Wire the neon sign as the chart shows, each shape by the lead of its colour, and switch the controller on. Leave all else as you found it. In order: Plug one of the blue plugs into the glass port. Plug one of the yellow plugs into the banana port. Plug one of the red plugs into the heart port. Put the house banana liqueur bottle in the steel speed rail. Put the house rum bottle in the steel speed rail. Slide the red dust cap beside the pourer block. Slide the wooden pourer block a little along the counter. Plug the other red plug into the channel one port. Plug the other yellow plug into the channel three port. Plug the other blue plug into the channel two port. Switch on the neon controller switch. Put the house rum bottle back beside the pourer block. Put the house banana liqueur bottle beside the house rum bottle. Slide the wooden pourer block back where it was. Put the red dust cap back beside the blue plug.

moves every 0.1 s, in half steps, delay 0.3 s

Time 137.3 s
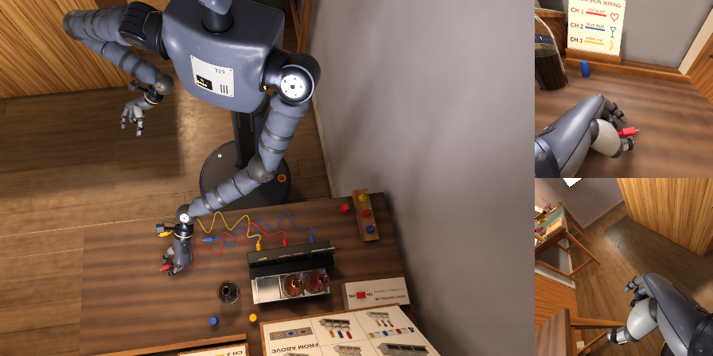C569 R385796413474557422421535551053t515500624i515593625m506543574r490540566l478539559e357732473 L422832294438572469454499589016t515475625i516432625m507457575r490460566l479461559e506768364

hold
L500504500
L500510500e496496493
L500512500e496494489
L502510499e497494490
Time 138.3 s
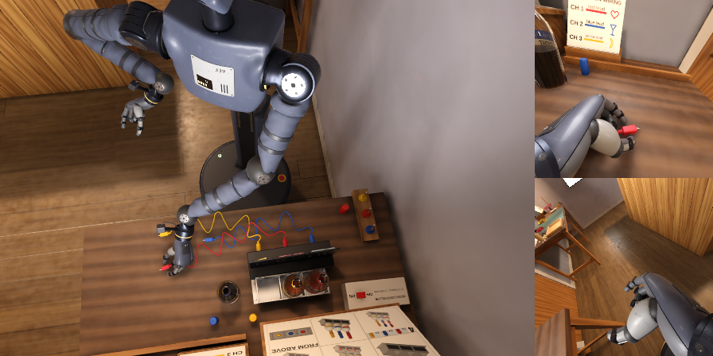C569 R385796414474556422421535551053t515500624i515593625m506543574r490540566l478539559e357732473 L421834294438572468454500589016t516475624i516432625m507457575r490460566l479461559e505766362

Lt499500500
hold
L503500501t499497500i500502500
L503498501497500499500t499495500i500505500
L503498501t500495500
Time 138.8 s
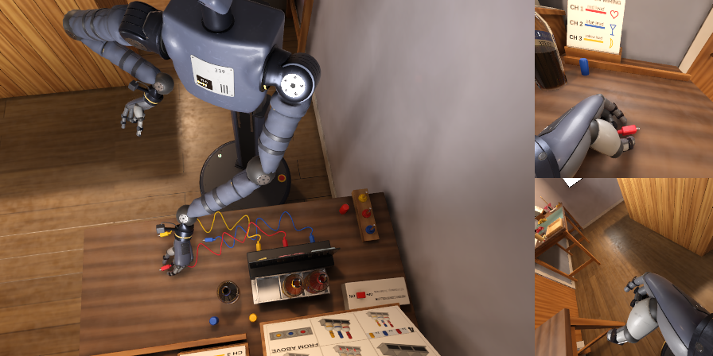C569 R385796413474556422421535551053t515500624i515593625m506543574r490540566l478539559e357732473 L421834294438572469454499589016t516475624i515432625m507457575r490460566l479461559e505766362

L501498502t500495500i500505500
Lt500495500i500505500
Lt500495500i501505500
Lt500495500i501506500
Lt500497499i500503499
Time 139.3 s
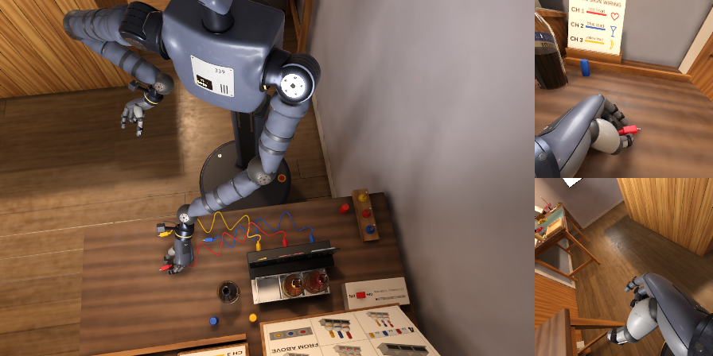C569 R385796413474556422421535551053t515500624i515593625m506543574r490540566l478539559e357732473 L422833294438572468454501589005t515468625i515438626m507457575r490460566l479461559e506767362

Lt501486495i502514495m500500498r500500499l500500499
Lt502476490i504524489m500500497r500500497l500500497
Lt503471487i505528486m500500497l501500497
Lt503473488i504528486m500500497r500500497
Lt505473488i503529486m500500497r500500497l501499498
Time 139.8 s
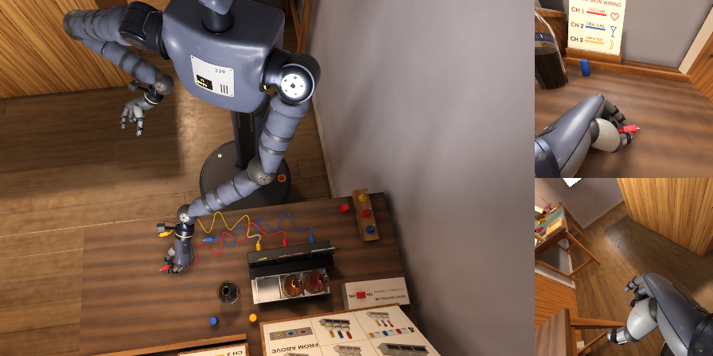C569 R385796413474557422421535551053t515500624i515593625m506543574r490540566l478539559e357732473 L422833294438572468454501589001t515465624i517441626m507457573r490460564l479461558e506767362

L500496500m500500497l500500498
L500482500m500500497r500500497l500500498
L503462501i505528486m500500497l500500498
L516436505501494502500t506472487m500500497r500499497l500499498e546508493
L531416510502488503500e557510496
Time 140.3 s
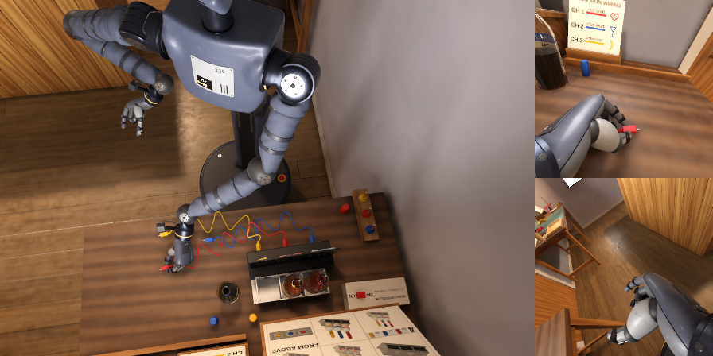C569 R385796413474556422421535551053t515500624i515593625m506543574r490540566l478539559e357732473 L422832294438572468454501589000t514464624i516442625m507457569r491460560l479461555e506767362

L554410518504478507500i505528486m500500497l500499498e562516509
L575412524506468510500m500499498r499499499e564520519
L591422527508464510500e562518525
L598430528507464508500e560516529
L605444528505466509500t505472488m500499499r500499499l500499499e562514534
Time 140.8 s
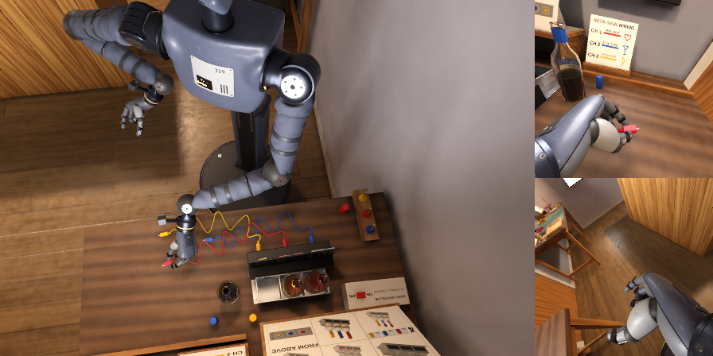C569 R385796413474557422421535551053t515500624i515593625m506543574r490540566l478539559e357732473 L430813297440570462444497583000t515464624i516442625m507456564r491459557l479459552e518769362

L611458527505468509500e568510535
L618470526505468509500e573506537
L620478527504470507500e576502538
L620484527504470507500e577496539
L621484524504470507500e578490541
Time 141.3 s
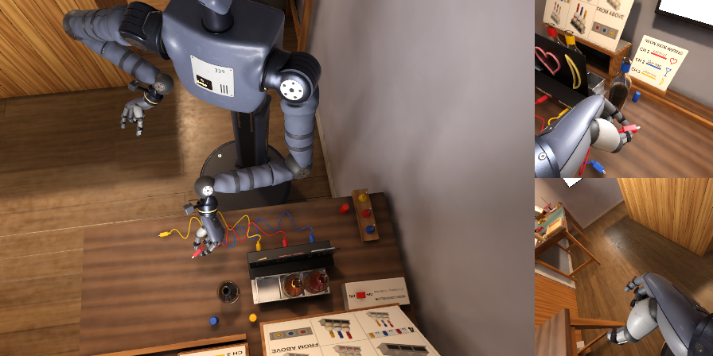C569 R385796413474556422421535551053t515500624i515593625m506543574r490540566l478539559e357732473 L462796305449568448421486559001t516464624i516442625m507455563r490458556l478458551e540774372

L621482524504472507500
L620482527504472507500e565492567
L620484527504472507500e548496590
L620484527504470507500e546488587
L620484527504470507500e541482585
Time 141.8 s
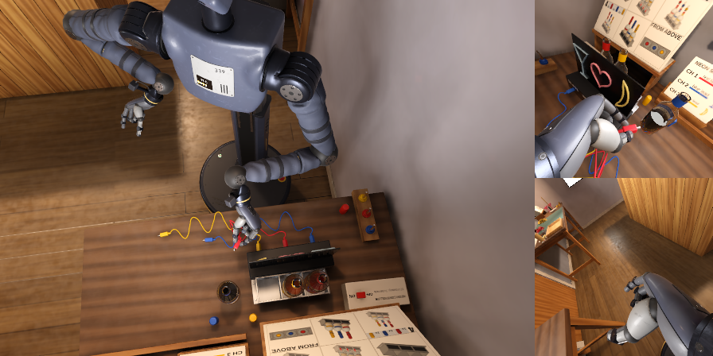C569 R385796413474557422421535551053t515500624i515593625m506543574r490540566l478539559e357732473 L491792311458567439410479539001t516464624i516442625m507455563r490458556l478458551e557772381

L621486524504472507500e542476580
L622490521504474507500e551466567
L621492520503476505500e556456556
L616498515503478505500e549454555
L610502512504480503500e523466565
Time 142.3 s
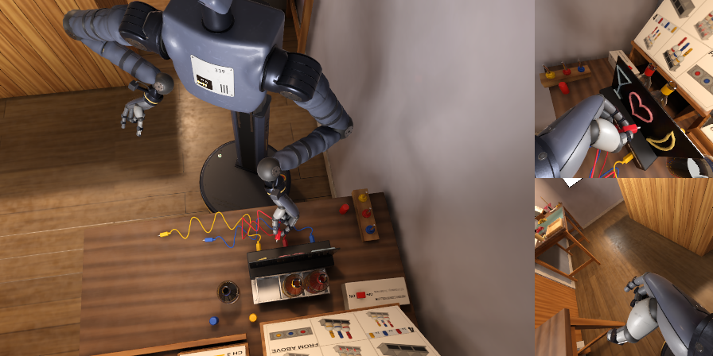C569 R385796413474556422421535551053t515500624i515593625m506543574r490540566l478539559e357732473 L527787318470568433405470512001t516464624i516442625m507455563r490458556l478458551e574765407

L609506510504482503500e513470564
L607508511502484503500e520464553
L596508508502486503500e523464537
L583508504501488502500e516472528
L561508503501490502500e495492524
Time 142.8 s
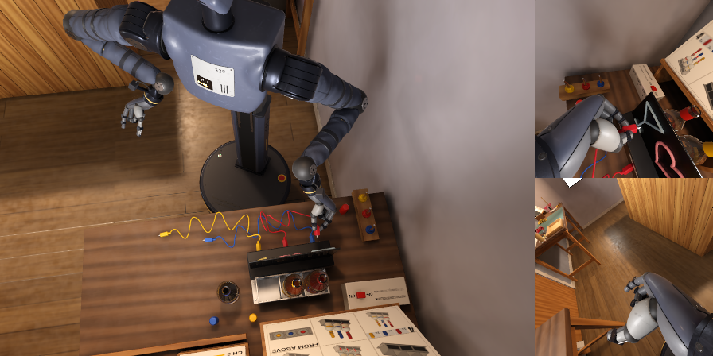C569 R385796413474556422421535551053t515500624i515593625m506543574r490540566l478539559e357732473 L558788321479569430406466495001t516464624i516442625m507455563r490458556l478458551e582755423

L538506502e479510521
L517500502e481512511
Le492506502
L500500500499498498500
Lt503472488r500499500
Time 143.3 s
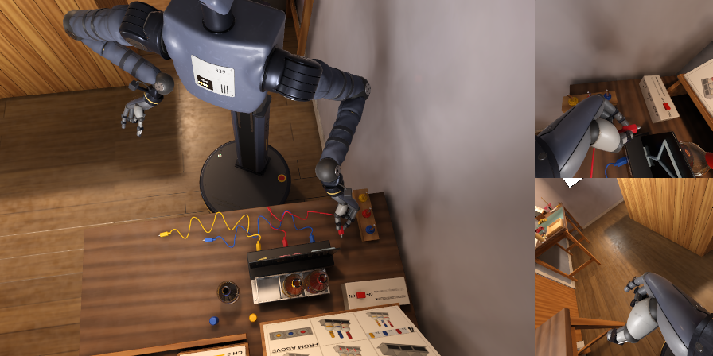C569 R385796413474556422421535551053t515500624i515593625m506543574r490540566l478539559e357732473 L572790322482569430407464488001t516464624i516442625m507455563r490458556l478458551e582752428

hold
hold
hold
hold
hold
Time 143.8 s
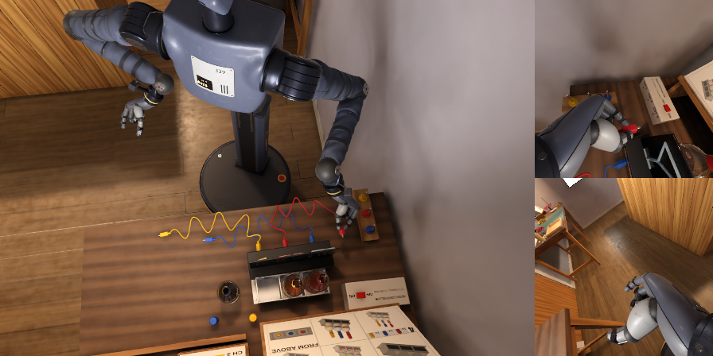C569 R385796413474557422421535551053t515500624i515593625m506543574r490540566l478539559e357732473 L572790322483569429407465488001t516464624i516442625m507455563r490457556l478458551e581753429

hold
hold
L519504494501498502500
L542508486
L564514476503496501500e521488484
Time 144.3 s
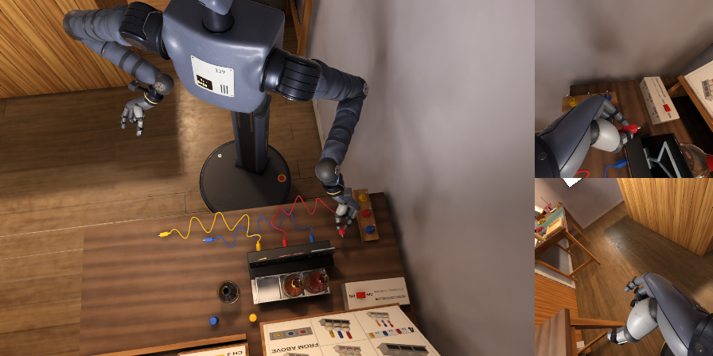C569 R385796413474556422421535551053t515500624i515593625m506543574r490540566l478539559e357732473 L572790322483569429407465488001t516464624i516442625m507455563r490457556l478458551e581753429

L576520469503494501500e523488476
L581522460501494502500e521494468
L578526454501494502500e518498458
L569528448501494502500e516504447
L562534443501494502500e513506440
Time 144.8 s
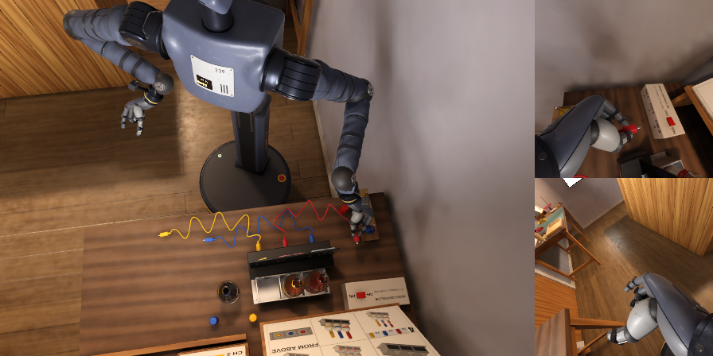C569 R385796413474556422421535551053t515500624i515593625m506543574r490540566l478539559e357732473 L589794315485570430408464483001t516464624i516442625m507455563r490457556l478458551e586751424

L560542448e507506443
L562548456502496499500t502472488e504504450
L564556471e503506460
L564562483e500506468
L555566492e496508472
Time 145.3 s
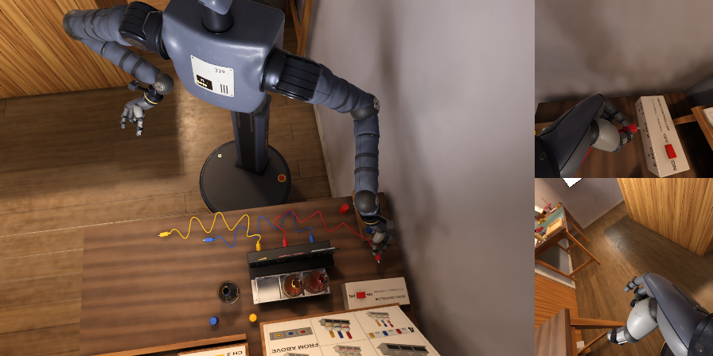C569 R385796413474557422421535551053t515500624i515593625m506543574r490540566l478539559e357732473 L605803302487570430410462480001t516464624i516442625m507455563r490457556l478458551e588752412

L543566494e491512471
L526560493e486516471
L510548490e485516474
L501532490e487512480
L499522494e489508485
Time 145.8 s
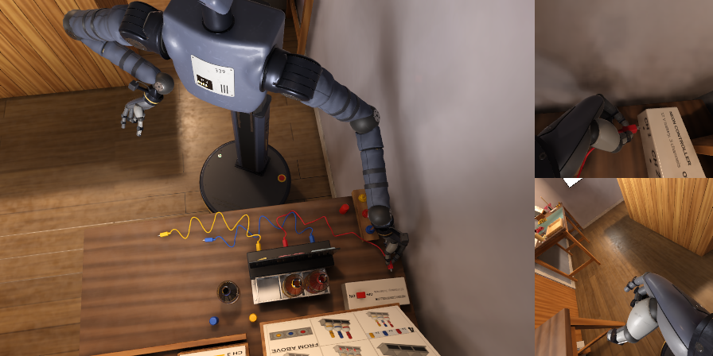C569 R385796413474556422421535551053t515500624i515593625m506543574r490540566l478539559e357732473 L620821297488570430410463479001t516464624i516442625m507455563r490457556l478458551e587755401

L498512497
hold
hold
hold
hold
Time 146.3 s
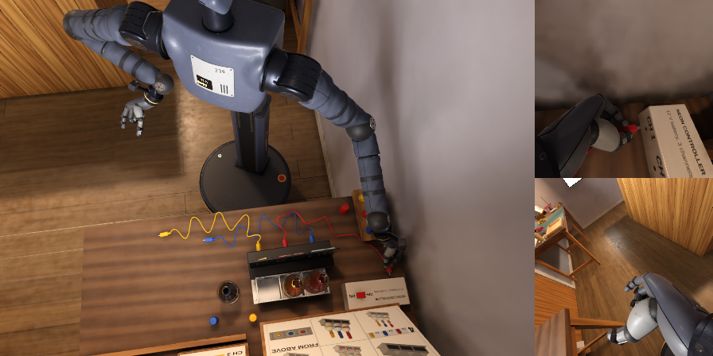C569 R385796413474556422421535551053t515500624i515593625m506543574r490540566l478539559e357732473 L620827296488570430410463479001t516464624i516442625m507455563r490457556l478458551e585757397

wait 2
L500498491496504500500
L499498482493508499500
L499498482
L499500487
L501500493500502500500
hold
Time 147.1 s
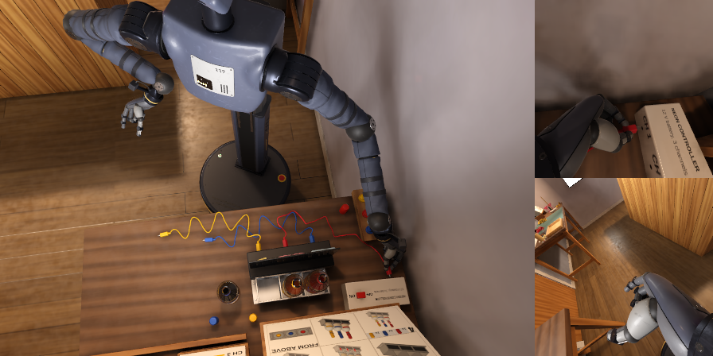C569 R385796413474556422421535551053t515500624i515593625m506543574r490540566l478539559e357732473 L620826293486568428409463483001t516464624i516442625m507455563r490457556l478458551e585757396

hold
hold
hold
L497500495497496499500
L497500490495494498500
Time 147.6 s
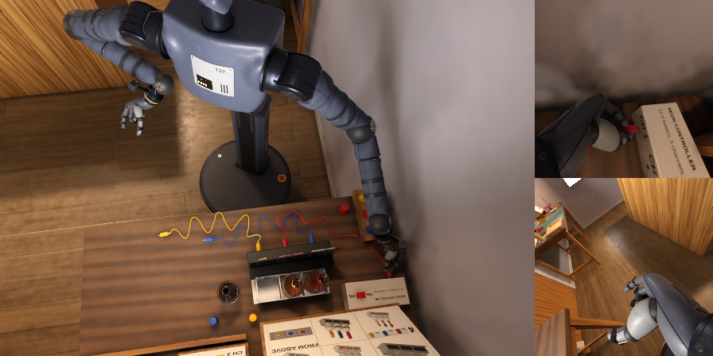C569 R385796413474556422421535551053t515500624i515593625m506543574r490540566l478539559e357732473 L620826292485568428409463484001t515464624i516442625m507455563r490457556l478458551e585756395

L498500485496496500500
L500498479
L501498477
L500498475
L498498476t507473488i506529485
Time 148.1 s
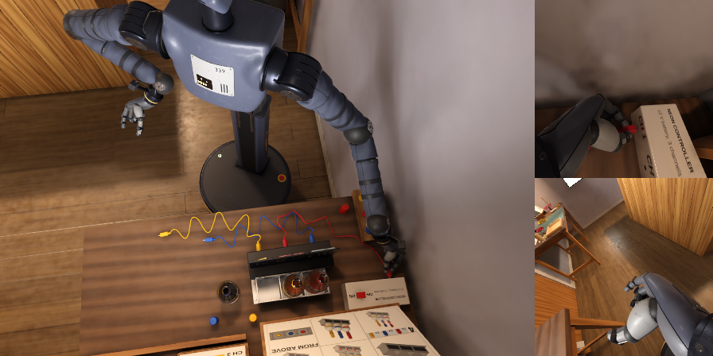C569 R385796414474556422421535551053t515500624i515593625m506543574r490540566l478539559e357732473 L620827291487567427409462482001t514464624i516442625m507455563r490457556l478458551e583758394

hold
L496498481
hold
L496500484
L496500493t509473488i506528486
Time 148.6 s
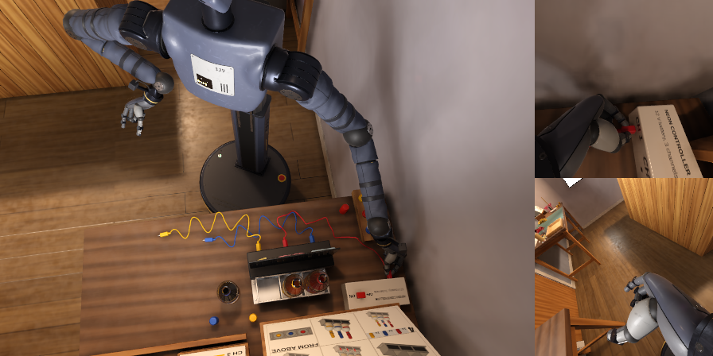C569 R385796414474556421421535551053t515500624i515593625m506543574r490540566l478539559e357732473 L620826290488567427409463481001t512464624i516442625m507455563r490457556l478458551e583758392

L497500499
L497498499
L496498497
L496498497
hold
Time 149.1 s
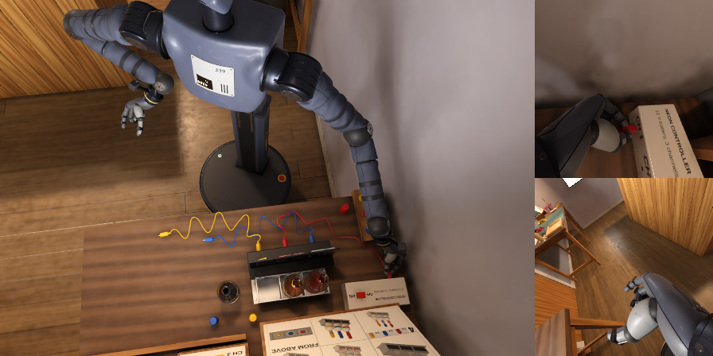C569 R385796413474556422421535551053t515500624i515593625m506543574r490540566l478539559e357732473 L620827290487567427409463482001t514464624i516442625m507455563r490457556l478458551e583758393

Lt505479492i504522491
L497498495t501493498i501508498
L498498492t500501500i500499500
Lt500502500i499498500
Lt501503500i500497500
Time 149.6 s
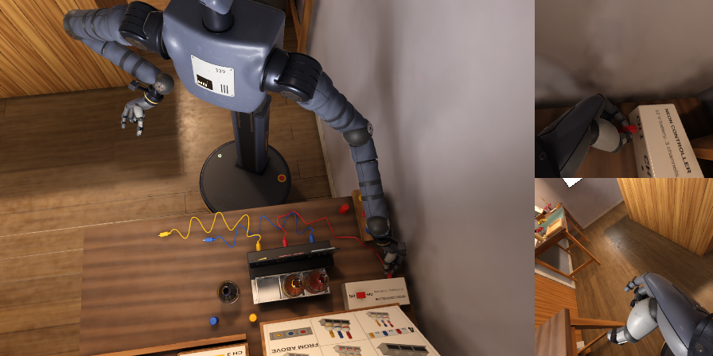C569 R385796413474556422421535551053t515500624i515593625m506543574r490540566l478539559e357732473 L620827290487567427409463482001t515464624i516442626m507455563r490457556l478458551e583758393

Lt501504500i500497499
Lt500505500i499496499m500502503r500502503l500501504
Lt500504500m500501504r500502506l500501503
Li500499500m499501507r500501504l501502505
Lm499500504r500500502l500501502
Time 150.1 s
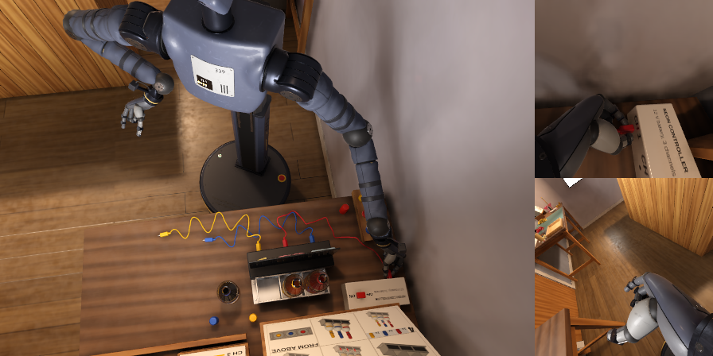C569 R385796413474557422421535551053t515500624i515593625m506543574r490540566l478539559e357732473 L620826289487566426409462482008t515469624i516437625m507455563r490457556l478458551e583758393

Lr500500502l500500502
L500494504t501503500i500497500m500500502l500500502
L502482515r500500502
L502468529m500500502r500500502e521484538
L500456541t500501500m500500502r500500502l500500502e528476553
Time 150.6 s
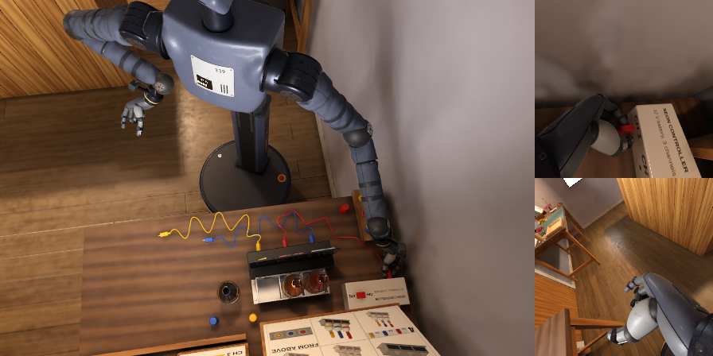C569 R385796413474557422421535551053t515500624i515593625m506543574r490540566l478539559e357732473 L620826289487566426409462482012t515472624i515434625m506456569r490459562l478460556e583758393

L497440552m500500502r500500502e526472568
L495424560m500500502l501500501e525466578
L480420566m500500502r500501501l501500501e518464586
L456424573497504499500e505468591
L433440576497506499500e486478595
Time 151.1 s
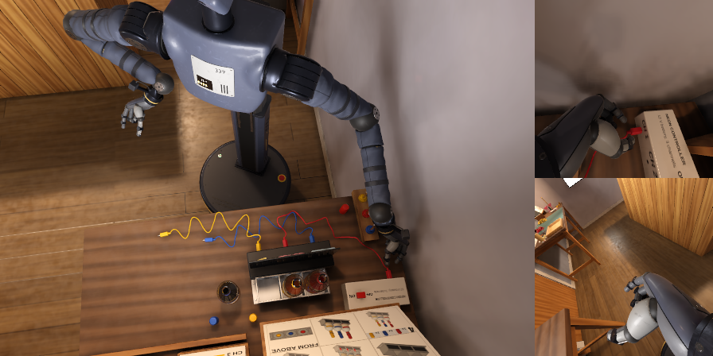C569 R385796413474556422421535551053t515500624i515593625m506543574r490540566l478539559e357732473 L620814300487566426409463482016t515474624i515431625m506457572r490459565l478460559e588754404

L412458577499506498500e472490589
L396472572499510498500e461496581
L387480561498514497500e458498572
L380488544497522495500e460500556
L375496522496528493500e465508536
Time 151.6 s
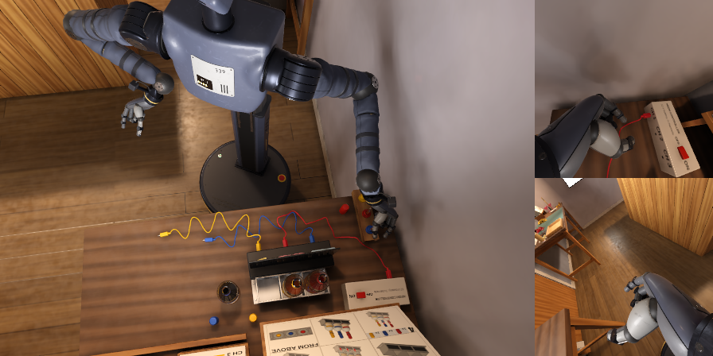C569 R385796413474556422421535551053t515500624i515593625m506543574r490540566l478539559e357732473 L603798319485566426408464486016t515475624i515431625m506457574r490460566l479460559e587747428

L372502505496534493500e472516516
L373506493497538490500e479520500
L371508487497540490500e484524488
L371508487497540490500e485526481
L373508486495538491500e484530475
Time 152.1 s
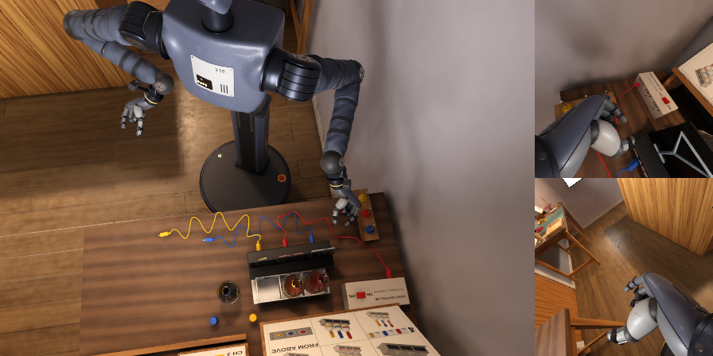C569 R385796413474556422421535551053t515500624i515593625m506543574r490540566l478539559e357732473 L570796327472566430405470509016t515475624i515431625m506457574r490460566l479460559e577748441

L373508486495538491500e484534468
L371508487497540490500e483536461
L371508487496540489500e480538456
L372508489497536490500e474538453
L373510493498534492500e465540453
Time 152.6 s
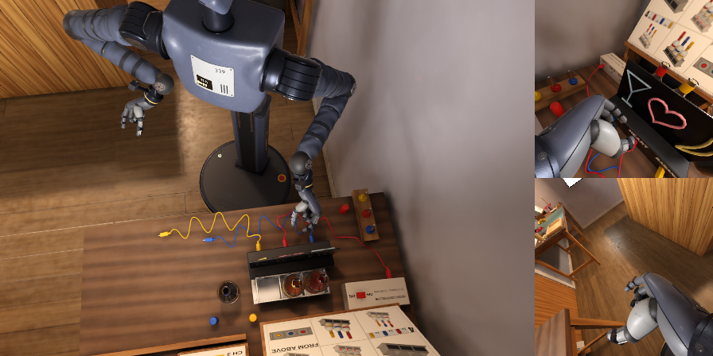C569 R385796413474556422421535551053t515500624i515593625m506543574r490540566l478539559e357732473 L531798324454567442414481547016t515475624i515431625m506457574r490460566l479460559e571759433

L373510498496532493500e456540458
L371512503496530493500e448540460
L370512506498528492500e438536463
L371514508499524494500e434532464
L371516510498522497500e446528445
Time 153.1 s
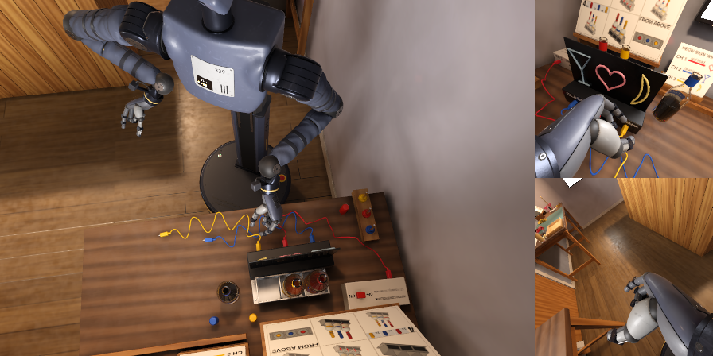C569 R385796413474557422421535551053t515500624i515593625m506543574r490540566l478539559e357732473 L496801323444570456431490572016t515475624i515431625m506457574r490460566l479460559e560770421

L372516512498522497500e460526419
L374516513499522494500e461520405
L374518513499522494500e452514401
L375522510499522494500e437510423
L377528509499522494500e422506450
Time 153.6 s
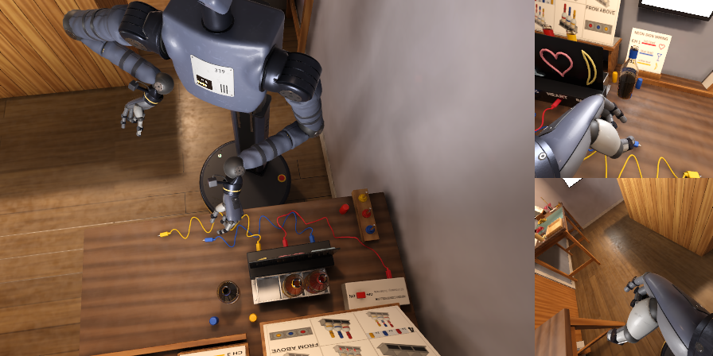C569 R385796413474556422421535551053t515500624i515593625m506543574r490540566l478539559e357732473 L460805326440573467447495585016t515475624i515431625m506457574r490460566l479460559e545777404

L396540506499522494500e430502466
L428556499498522497500e457498472
L460556495498520497500e477498476
L481544495501514497500e489498484
L493526495e494498490
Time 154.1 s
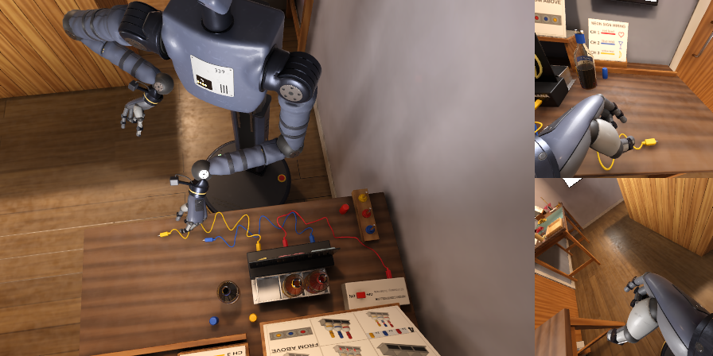C569 R384796413474557422421535551053t515500624i515593625m506543574r490540566l478539559e357732473 L432814328439576476463499593016t515475624i515431625m506457574r490460566l479460559e530779391

L497512499500502500500
hold
hold
hold
hold
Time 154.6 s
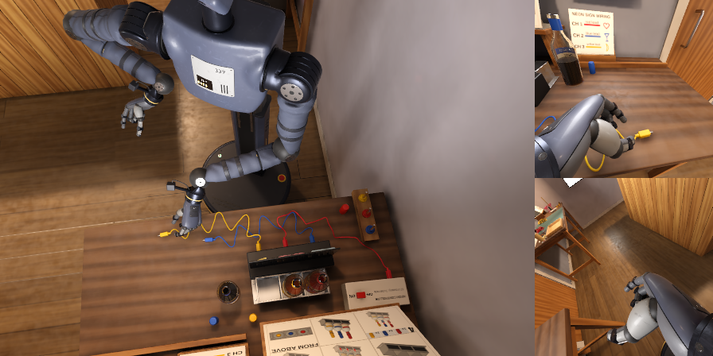C569 R385796413474557422421535551053t515500624i515593625m506543574r490540566l478539559e357732473 L428822327438577481471501596016t515475624i515431625m506457574r490460566l479460559e526778387

hold
hold
hold
L488508495
L475518491
L460528486
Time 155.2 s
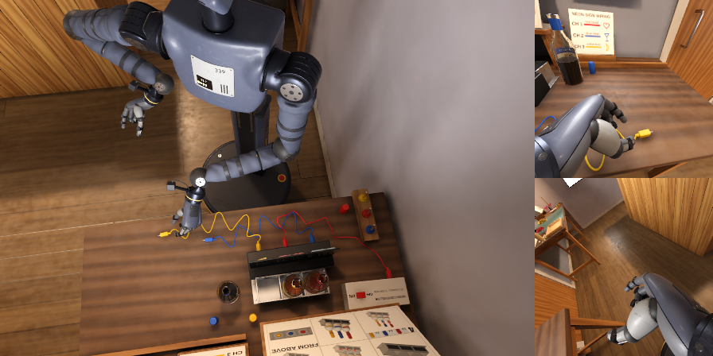C569 R385796413474557422421535551053t515500624i515593625m506543574r490540566l478539559e357732473 L428822327438577481471500596016t515475624i515431625m506457574r490460566l479460559e526778387

L453536485502500499500e449490474
L462536489e460488465
L480532493t500497500i500503500e477490467
L494522497t500496500i500504500e488492475
L497512499t500496500i500504500e495494482
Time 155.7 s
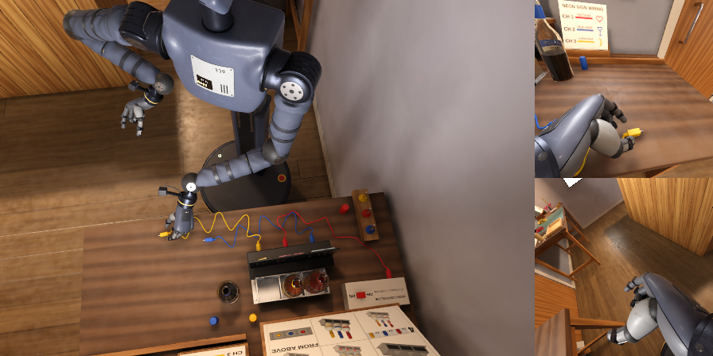C569 R385796413474557422421535551053t515500624i515593625m506543574r490540566l478539559e357732473 L419829325439577482471500596016t515475624i515431625m506457574r490460566l479460559e517777384

Lt500496500i500504500e500498491
Li500504500
Lt500497500i500504500
Lt499497500i500505500
Lt499497500i500505500
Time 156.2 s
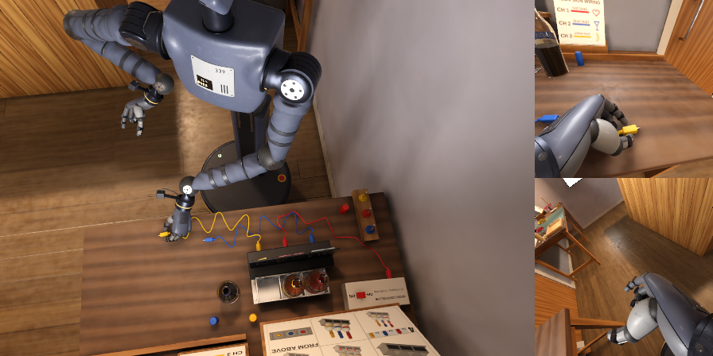C569 R385796413474556422421535551053t515500624i515593625m506543574r490540566l478539559e357732473 L417833324439577482471500596008t515469624i516436625m506457574r490460566l479460559e514775378

Lt500496500i501505500
Lt501495498i501505498
Lt502484495i503516494m500500498r500500498l500500498
L500498500t503475489i505525488m500500497r500500497
L500482500t503472488i505527487m500500497r500500497l501500497
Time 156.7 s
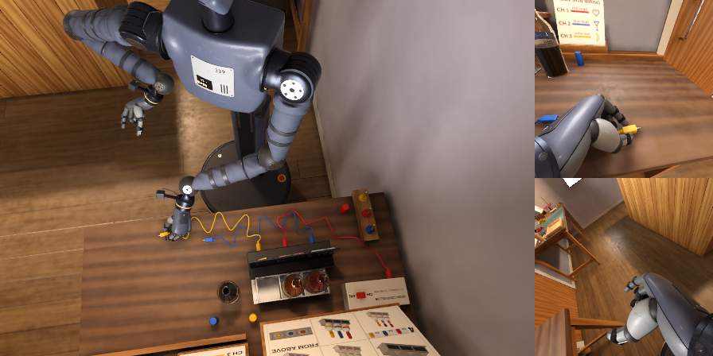C569 R385796413474556422421535551053t515500624i515593625m506543574r490540566l478539559e357732473 L417833324439577482471500596003t515467625i516441626m506457574r490460566l479460559e514775378

L504460500500498500500t503472488i505527487m500500497r500500497
L515436498502494503500m500500497r500500497l501500498
L532420496504486507500m500500497r500500497l500500498e536506503
L556414494509476511500m500500497r500500497l500500498e545508511
L579416490511466515500e549508523
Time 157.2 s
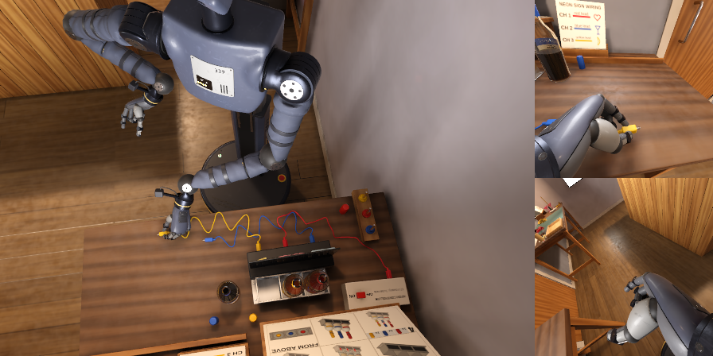C569 R385796413474557422421535551053t515500624i515593625m506543574r490540566l478539559e357732473 L418827324439577481470500595000t515465624i516442625m506456570r490460562l479460556e515775378

L595424493511462516500t504473488m500500497r500499497l500499498e553508530
L602432494511462516500e553506533
L609446494511462515500m500500497l500499498e561502528
L614460496511464515500e567498522
L618472498511468515500m500499498r499499499l500499499e573496528
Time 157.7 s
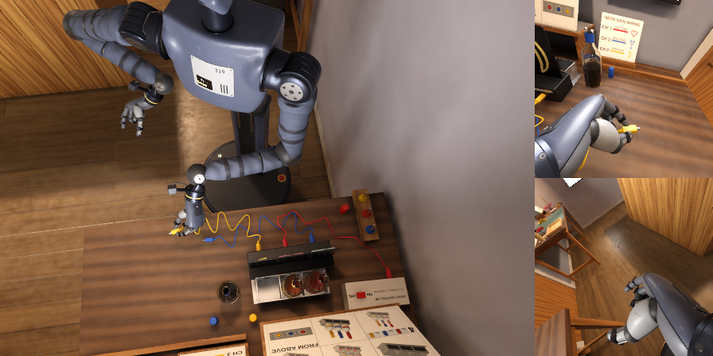C569 R385796413474556422421535551053t515500624i515593625m506543574r490540566l478539559e357732473 L437805322436571471447487584000t515465624i517442625m506456566r491460558l479460553e528777383

L622480501510470513500e575492536
L623484502509470511500e576484538
L622484501509468511500t505473488r500498499e574480539
L622484501510470513500e573476540
L620484502510470513500e574470539
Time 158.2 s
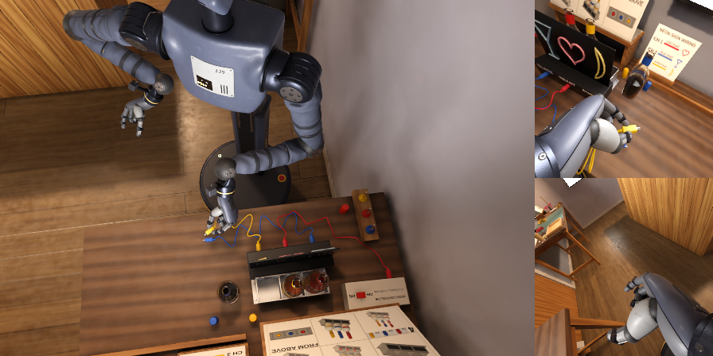C569 R385796413474557422421535551053t515500624i515593625m506543574r490540566l478539559e357732473 L468795321438566458427471562001t515464624i517442625m506455563r490459556l478458551e547777391

L620484502510470513500e572464538
L622484501509470511500e570460539
L620484502509470511500e566456541
L620484502509470511500e563452543
L620488502509472511500
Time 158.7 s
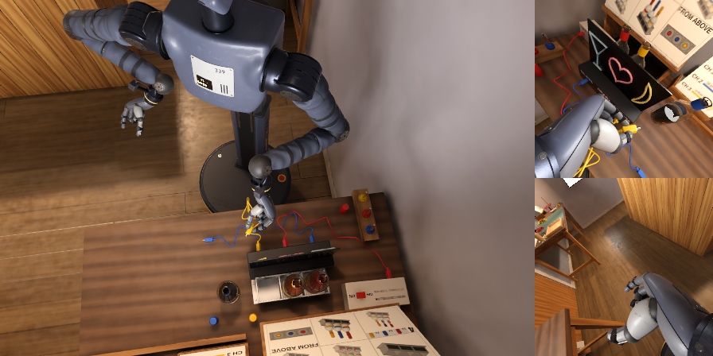C569 R385796413474556422421535551053t515500624i515593625m506543574r490540566l478539559e357732473 L501791321443563447418457537001t515465624i517442625m506455563r490457556l478458551e568769402

L618492503509474511500e541454557
L617496504508476510500
L613500506507478508500
L610504505507480508500e510468551
L609508506506480506500e494482551
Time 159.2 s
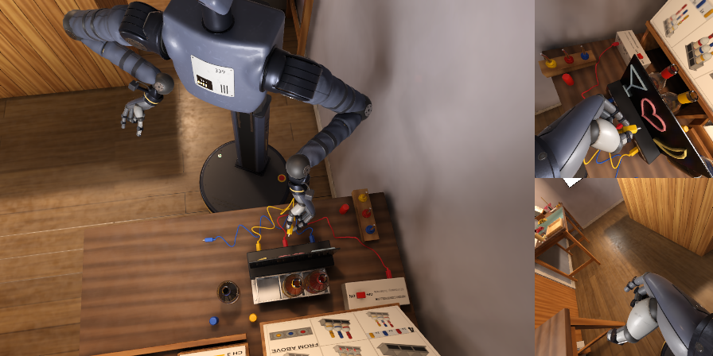C569 R385796413474556422421535551053t515500624i515593625m506543574r490540566l478539559e357732473 L534788321451562439417446512001t515464624i517442625m506455563r490457556l478458551e584756415

L609510506506482506500
L607512507506482506500
L609514506506482506500t506473488e489496525
L606518501506482506500e487506514
L590530480503486505500e502508483
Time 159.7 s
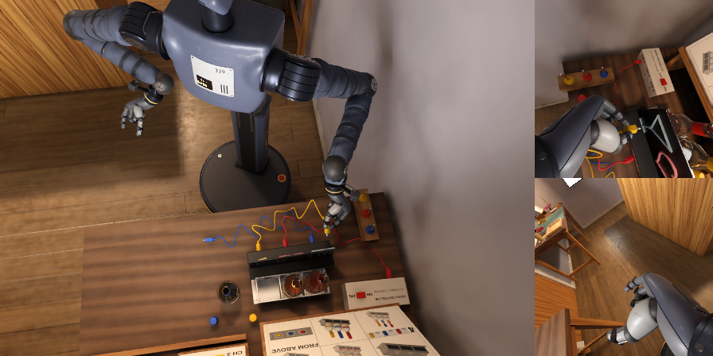C569 R385796413474556422421535551053t515500624i515593625m506543574r490540566l478539559e357732473 L564789323457563435421440494001t515464624i517442625m506455563r490457556l478458551e587747429

L568542458502490503500e511512455
L538552437504492503500e510524435
L514558426e503530423
L501560424e496532422
L499560432499500498500e490530428
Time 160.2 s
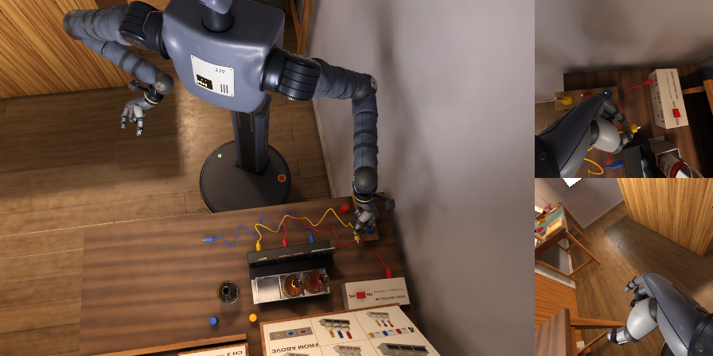C569 R385796414474556422421535551053t515500624i515593625m506543574r490540566l478539559e357732473 L587797317462563432426436482001t517465624i517442625m506455563r490457556l478458551e587748427

L499556448e487526443
L499550462
L502548471
L502548476
L502546478
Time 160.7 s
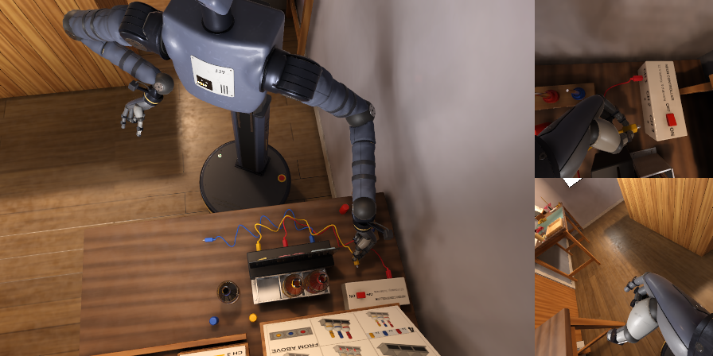C569 R385796413474557422421535551053t515500624i515593625m506543574r490540566l478539559e357732473 L588815299463563432426436481001t518465624i517442625m506455563r490457556l478458551e585757406

L501540481
L502528487
L502516492t502473488
L501508497
hold
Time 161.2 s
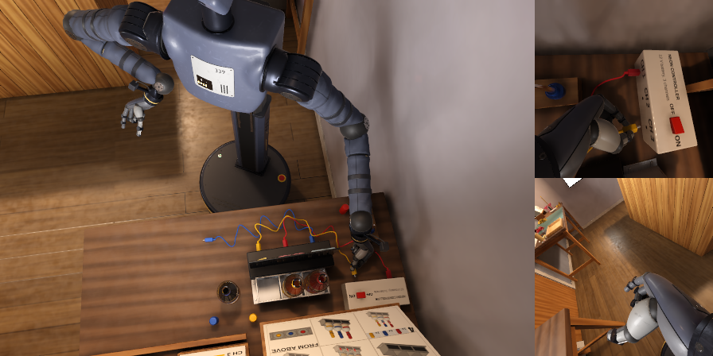C569 R385796413474557422421535551053t515500624i515593625m506543574r490540566l478539559e357732473 L589825293463563432426436481001t518465624i517442625m506455563r490457556l478458551e581760400

hold
hold
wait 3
L500496491497510499500
L499494482496518500500
L501494481496514500500e516486487
